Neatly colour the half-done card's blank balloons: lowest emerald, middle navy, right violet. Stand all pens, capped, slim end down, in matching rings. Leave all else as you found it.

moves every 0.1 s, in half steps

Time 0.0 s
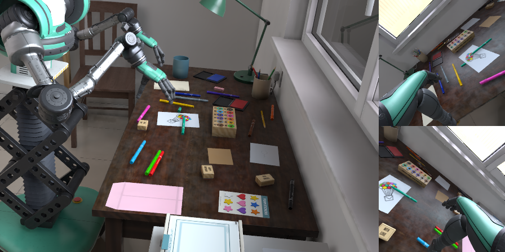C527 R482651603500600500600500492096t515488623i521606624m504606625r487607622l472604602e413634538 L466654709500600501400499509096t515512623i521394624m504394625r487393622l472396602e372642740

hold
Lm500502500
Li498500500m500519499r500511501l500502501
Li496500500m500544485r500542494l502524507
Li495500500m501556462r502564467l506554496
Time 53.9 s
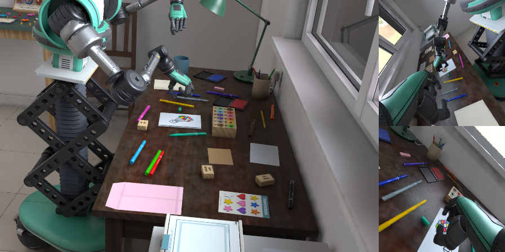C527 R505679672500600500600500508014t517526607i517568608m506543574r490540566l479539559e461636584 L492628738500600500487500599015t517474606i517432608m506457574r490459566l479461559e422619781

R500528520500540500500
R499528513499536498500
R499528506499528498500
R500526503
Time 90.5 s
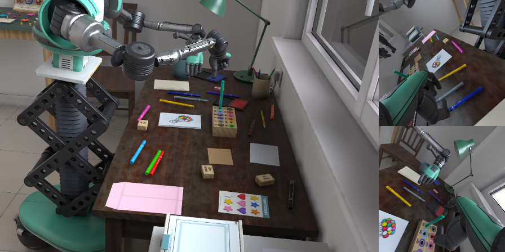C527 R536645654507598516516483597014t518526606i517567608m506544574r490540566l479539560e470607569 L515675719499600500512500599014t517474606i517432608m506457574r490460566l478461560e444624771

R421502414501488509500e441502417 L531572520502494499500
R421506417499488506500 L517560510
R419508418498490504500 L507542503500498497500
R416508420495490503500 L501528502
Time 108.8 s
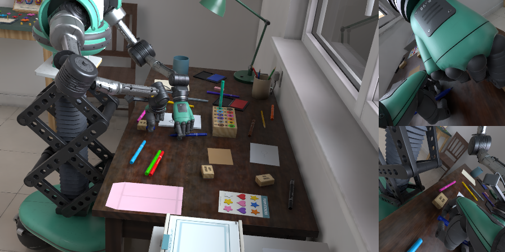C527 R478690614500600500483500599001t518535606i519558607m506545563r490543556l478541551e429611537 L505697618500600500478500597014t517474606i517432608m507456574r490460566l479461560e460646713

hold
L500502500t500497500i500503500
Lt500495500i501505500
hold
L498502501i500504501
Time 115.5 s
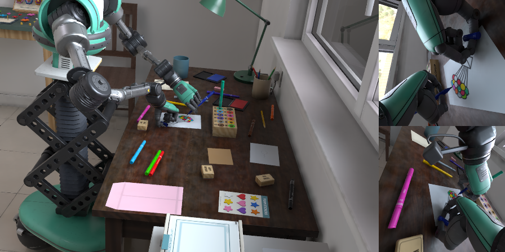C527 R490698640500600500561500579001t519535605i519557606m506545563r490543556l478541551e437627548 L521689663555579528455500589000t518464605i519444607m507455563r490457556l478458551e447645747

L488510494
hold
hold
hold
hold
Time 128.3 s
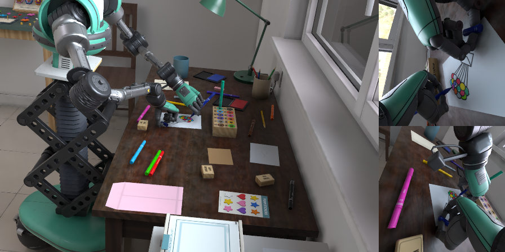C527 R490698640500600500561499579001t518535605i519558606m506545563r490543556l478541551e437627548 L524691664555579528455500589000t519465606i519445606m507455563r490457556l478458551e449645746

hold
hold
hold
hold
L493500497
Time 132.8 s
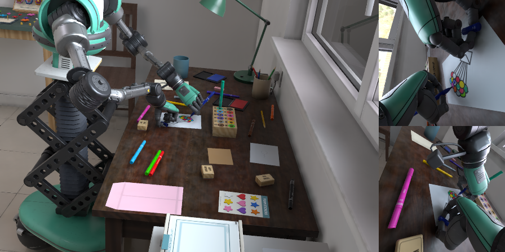C527 R490698640500600500561499579001t518535605i519558606m506545563r490543556l478541551e437627548 L524691665555579528454500589000t519465606i519445606m507455563r490457556l478458551e448645746

L485506486
L497508495t502480489
L504508502
L509504506
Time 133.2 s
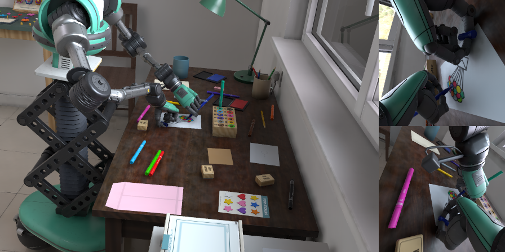C527 R490698640501600500561499579001t518535605i519558606m506545563r490543556l478541551e437627548 L522693662555579528454500589000t518465606i519445606m507455563r490457556l478458551e447646745

L512502506
L512500506
L508496504
L501492502
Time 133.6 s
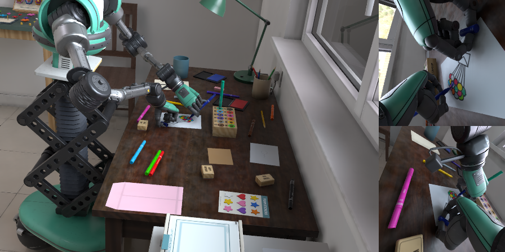C527 R490698640501600500561499579001t518535605i519558606m506545563r490543556l478541551e437627548 L524693664555579528454500589000t518465606i519445606m507455563r490457556l478458551e448645745

L493492493
L486496488
L487504489
L494508495
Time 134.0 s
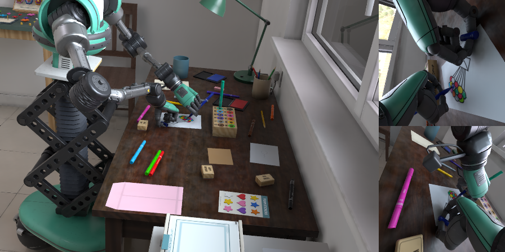C527 R490698640501600500561499579001t518535605i519558606m506545563r490543556l478541551e437627548 L522692662555579528454500589000t518465606i519445606m507455563r490457556l478458551e448646745

L503508500
L508504504
L511502505
L511500505
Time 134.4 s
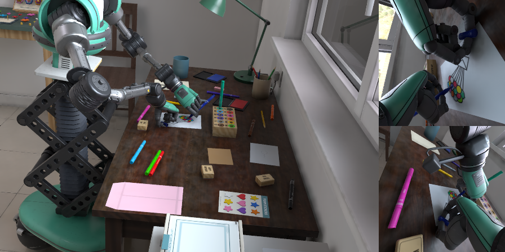C527 R490698640501600500561499579001t518535605i519558606m506545563r490543556l478541551e437627548 L523693662555579528454500589000t518465606i519445606m507455563r490457556l478458551e448646745

L511500505
L509500506
L505496504
L501492502
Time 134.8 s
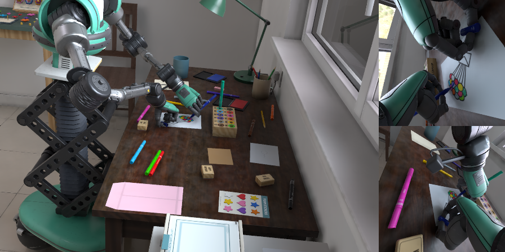C527 R490698640501600500561499579001t518535605i519558606m506545563r490543556l478541551e437627548 L524693663555579528454500589000t518465606i519445606m507455563r490457556l478458551e448645745

L494492492
L488496484
L488498484
L496500491
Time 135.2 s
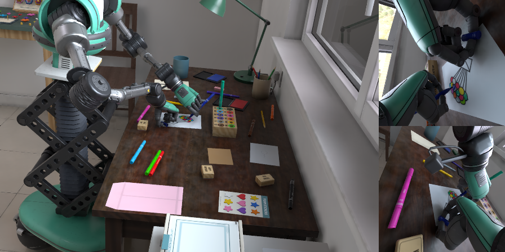C527 R490698640500600500561499579001t518535605i519558606m506545563r490543556l478541551e437627548 L523692661555579528454500589000t518465606i519445606m507455563r490457556l478458551e448646744

L500506497
L503510500e504498502
L505508504
L509502506
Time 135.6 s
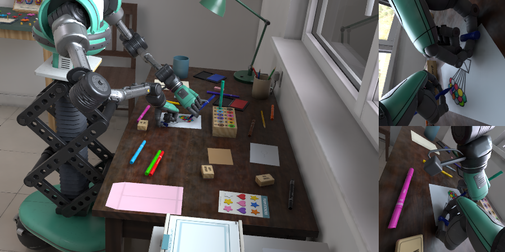C527 R490698640501600500561499579001t518535605i519558606m506545563r490543556l478541551e437627548 L523693661555579528454500589000t518465606i519445606m507455563r490457556l478458551e449646744

L512500506
L512500506
L508496504
L502492503
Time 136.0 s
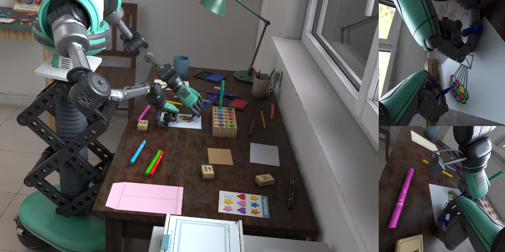C527 R490698640501600500561499579001t518535605i519558606m506545563r490543556l478541551e437627548 L525693662555579528454500589000t518465606i519445606m507455563r490457556l478458551e449645744

L497492510
L493494517
L494498516
hold
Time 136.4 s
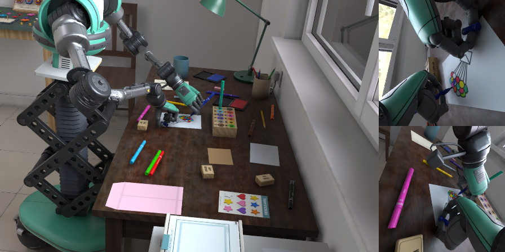C527 R490698640501600500561499579001t518535605i519558606m506545563r490543556l478541551e437627548 L524691665555579528454500589000t518465606i519445606m507455563r490457556l478458551e448644747

hold
hold
hold
L493502493
L487502485
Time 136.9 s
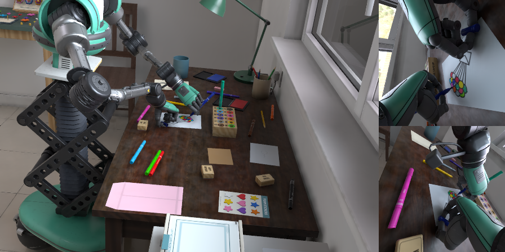C527 R490698640500600500561499579001t518535605i519558606m506545563r490543556l478541551e437627548 L523692664555579528454500589000t518465606i519445606m507455563r490457556l478458551e448645747

L488506487t502480489i505519485
L497508492
L503508500
L507504503
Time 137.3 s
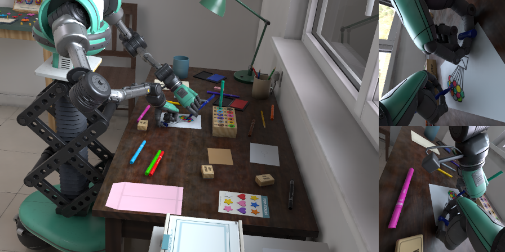C527 R490698640501600500561499579001t518535605i519558606m506545563r490543556l478541551e437627548 L522693663555579528454500589000t517465606i519445606m507455563r490457556l478458551e448646745

Rt501510496i501493498 L508502504
L508500504
L505496504
L501492502
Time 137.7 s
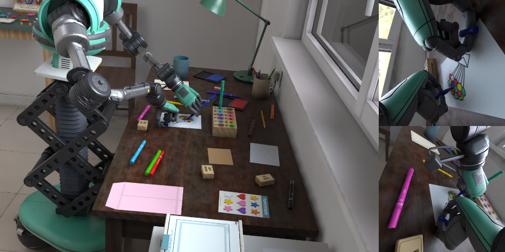C527 R490698640501600500561499579001t518535605i519558606m506545563r490543556l478541551e437627548 L523692663555579528454500589000t517465606i519445607m507455563r490457556l478458551e448645746

L495492496
L490496493
L491504491
L497508495
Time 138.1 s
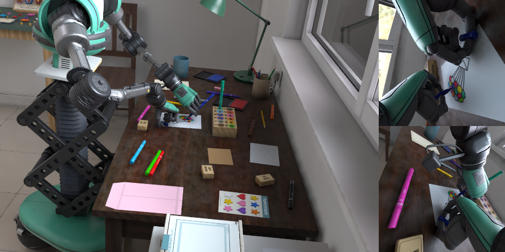C527 R490697640501600500561499579001t518536605i519558606m506545563r490543556l478541551e437627548 L522692662555579528454500589000t517465606i519445607m507455563r490457556l478458551e448646745

L504508502
L508504504
L512500506
L511500505
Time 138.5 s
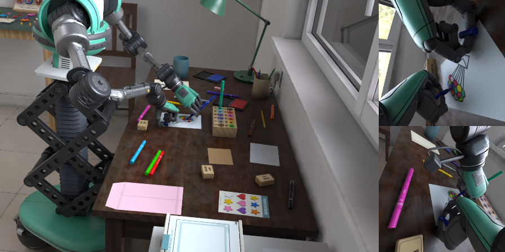C527 R490697640501600500561499579001t518536605i519558606m506545563r490543556l478541551e437627548 L523693663555579528454500589000t517465606i519445607m507455563r490457556l478458551e448646745

L508496504
L504492502
L502492506
L501496509
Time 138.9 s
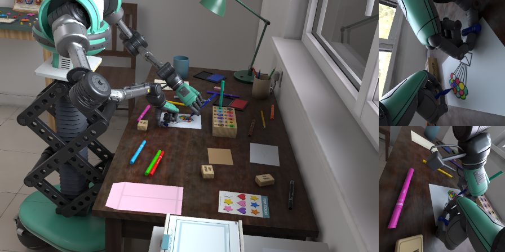C527 R490697640501600500561499579001t518536605i519558606m506545563r490543556l478541551e437627548 L524692664555579528454500589000t517465606i519445607m507455563r490457556l478458551e449645746

L500498507
hold
hold
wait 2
R498492497 L500488500
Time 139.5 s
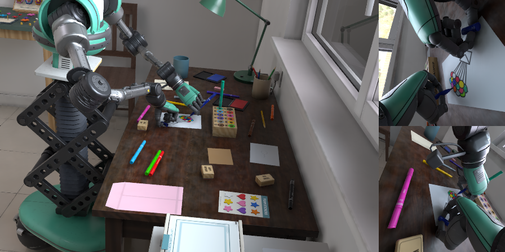C527 R490698640501600500561499579001t518536605i519558606m506545563r490543556l478541551e437627548 L524691665555579528454500589000t517465606i519445607m507455563r490457556l478458551e448645747

R498476497498498501500 L500474503
R499460498500488500500 L501456512496502501500
R498458494500476500500 L501444522491506501500
R495464486500466500500 L499432533482510503500
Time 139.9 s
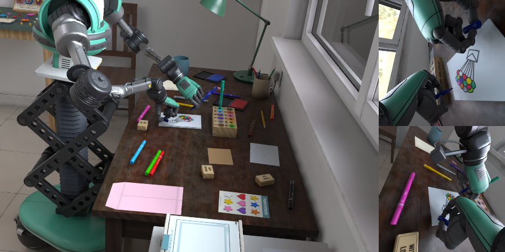C527 R490691639500600500555500584001t518536606i518559608m506545563r490543556l478541551e438623546 L524684667555580524456503590000t517465606i519445607m507455563r490457556l478458551e449642751

R494472477500460500500 L496424540475514503500
R493478466500460500500 L491420536469518505500e488434580
R491484457500460503500 L487420519466518507500e490434569
R488492449500460503500 L479426491464516511500
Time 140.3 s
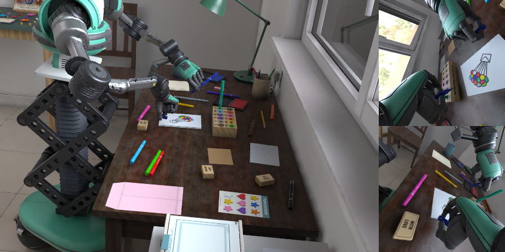C527 R489687634501600500534500594001t518536606i518559608m506545563r490543556l478541551e437616542 L523670672555583505465518592000t517465606i519445607m507455563r490457556l478458551e446630766

R488496445501458502500 L470440462463514514500
R484500440501458502500 L466464431470508517500
R485502437500458500500t502508496i502491495 L464486408480504520500
R485504434500460500500 L464508395489500523500
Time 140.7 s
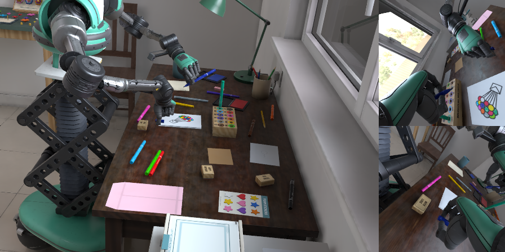C527 R486686621500600500502500600001t518536606i518558608m506545563r490543556l478541551e434612539 L516659659545587480469536588000t517465606i519445607m507455563r490457556l478458551e448631763

R486506432498460501500 L469524394496498522500
R484504433500458503500 L473536397502498523500
R485504434498458501500 L477544399507496524500
R487502443500462500500 L480552404512496523500
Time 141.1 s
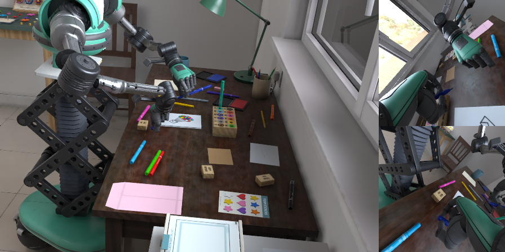C527 R483687607500600500473500596001t518536606i519558608m506545563r490543556l478541551e431610537 L510666637529594481461530587000t517465606i519445607m507455563r490457556l478458551e455641745

R490500451500468500500 L483556411513496522500
R490498463500474500500 L487558423513498522500
R494498475498480501500 L491554435512498521500e520502422
R498498487 L494548447512498516500e517498434
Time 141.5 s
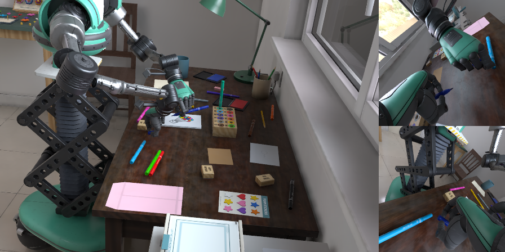C527 R481687599500600500455500590001t518536606i519558608m506545563r490543556l478541551e430609537 L507678621513599490456515589000t517465606i519445607m507455563r490457556l478458551e460644726

R499500496 L496544456511498512500e510498441
L498540462508498511500
L500534468507498510500
L499532474507500510500
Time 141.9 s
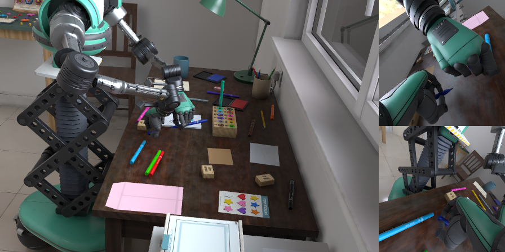C527 R481687598500600499454500589001t518536606i519558608m506545563r490543556l478541551e431609537 L506687613504600497454505589000t517465606i519445607m507455563r490457556l478458551e462644714

L500530480506500508500
L501530487503500505500
L501530494
L500528497
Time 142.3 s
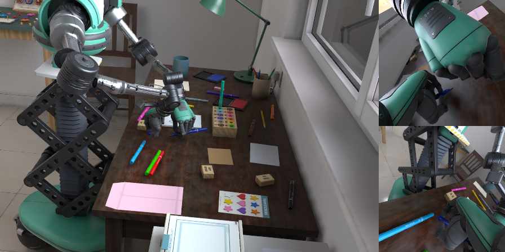C527 R481687598500600499454500589001t518536606i519558608m506545563r490543556l478541551e431609537 L505693610500600500454500589000t517465606i519445607m507455563r490457556l478458551e462644709

L500522500
L500512500
hold
hold
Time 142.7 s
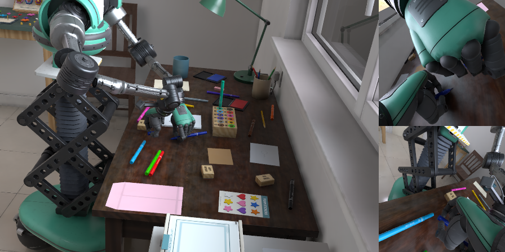C527 R481687598500600499454500589001t518536606i519558608m506545563r490543556l478541551e431609537 L506697610500600500454501589000t517465606i519445607m507455563r490457556l478458551e461644709

L498500501
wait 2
L500502500
L500504500
L500506500
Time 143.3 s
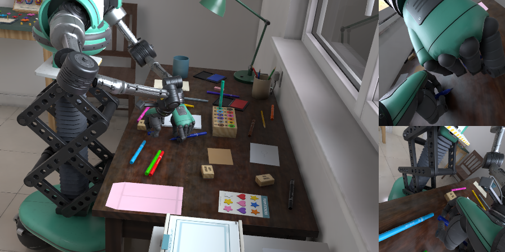C527 R481687598500600499454500589001t518536606i519558608m506545563r490543556l478541551e431609537 L505697610500600500454501589000t517465606i519445607m507455563r490457556l478458551e461644709

L500504500
L500502500
L500502500
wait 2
Lt502489495i502511494
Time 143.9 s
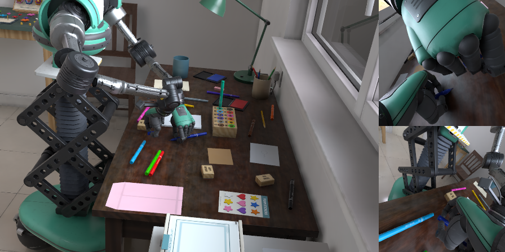C527 R481687598500600499454501589001t518536606i519558608m506545563r490543556l478541551e431609537 L505698610500600499454501589000t517465606i519445606m507455563r490457556l478458551e461644709

Rt500508497i501491495 Lt500501500i500501500
Li500499500
Lt500501500i499498500
Lt500502500i499498500
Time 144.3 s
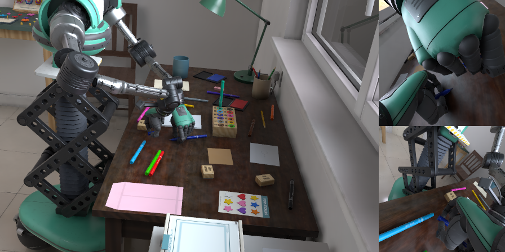C527 R481687598500600499454500589001t517536606i518558607m506545563r490543556l478541551e431609537 L505698610500600499454501589002t517466606i519443607m507455563r490457556l478458551e461644709

Lt500503500i499498500
Lt500509500i498490500m500501504r500501504l501502502
Lt500510501i498488501m500501506l500501503
Lt501510501i498487501r500502507l501502506
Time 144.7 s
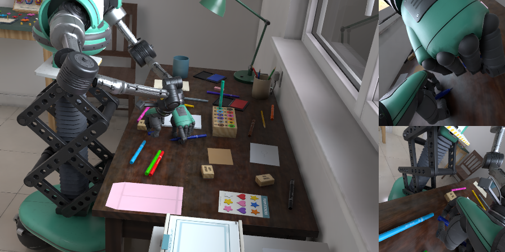C527 R481687598500600499454500589001t517536606i518558607m506545563r490543556l478541551e431609537 L505698610500600499454501589015t516475606i517434607m507456567r490458559l478459553e461644709

Lt501507501i499491501m499500506l500500504
L501500502t501501501i499497501m499500507r500501506l501501505
L504496502t500496499i500504499m500500505r500500503
R508500504 L513492505t500486496i502513496m500500499r500500499l501500500
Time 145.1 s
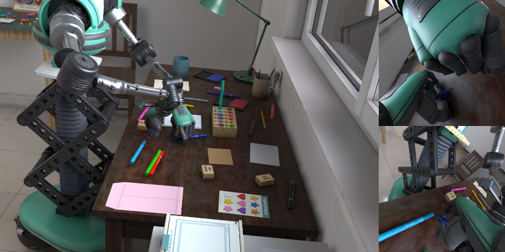C527 R481687598500600499454500589001t517536606i518558607m506545563r490543556l478541551e431609537 L506697610500600500454501589017t517476606i517431607m506456574r490459565l479461559e461644709

R517498510 L525488511t502479492i504520491l501500497
R533496518500502500500 L539488517t502480492i503518491r500500497
R547496525502504499500e538512519 L552492522t500507502i498492504m500500502r500500502l500500502
R559496531502506499500e547514525 L559496524t498514506i497486508r500500502l500501502
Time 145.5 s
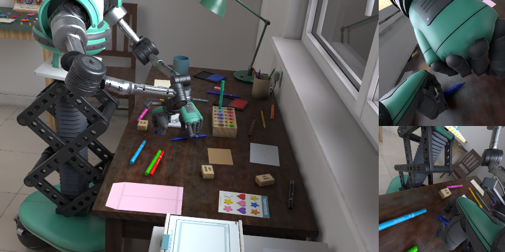C527 R489687602500600500456500590001t517536606i518558607m506545563r490543556l478541551e435611540 L514696614500600499454501589000t518464602i519442604m506457572r490460564l479461557e464642709

R566496534502506499500e551516530 L556498524t499514506l500501502
R559496531500506500500 L546498519m500500502r500500501l500500501
R547496525 L531498512t500502501r500500501
R532498517 L517498507
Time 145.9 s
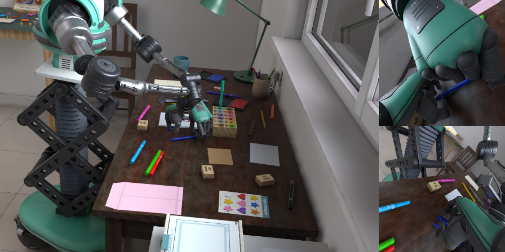C527 R500686608499600500459500591001t517536606i518558607m506545563r490543556l478541551e445614546 L523696617500600499454501589014t517474607i517433608m506457574r490460566l478461559e466639709

R520498510500502497500
hold
hold
hold
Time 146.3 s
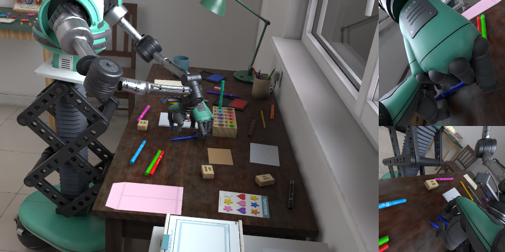C527 R501686609500600500460500592001t517536606i518558607m506545563r490543556l478541551e446615547 L523695618500600499454501589014t517474607i517432608m506457574r490460566l478461559e467639709

L500502500503506500500
L502506499503512500500
L502508499501512502500
L499506498
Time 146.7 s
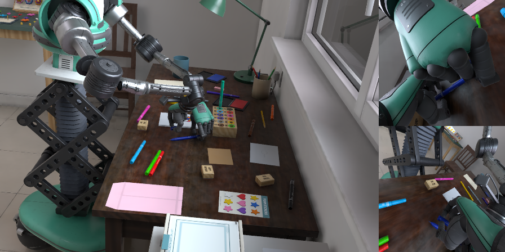C527 R501686609500600500460500591001t517536606i518558607m506545563r490543556l478541551e446615547 L523697618500600500459500591014t517474607i517432608m506457574r490460566l478461559e467638708

L499502498500502500500
hold
L500500500
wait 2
L500500500
L500502500
hold
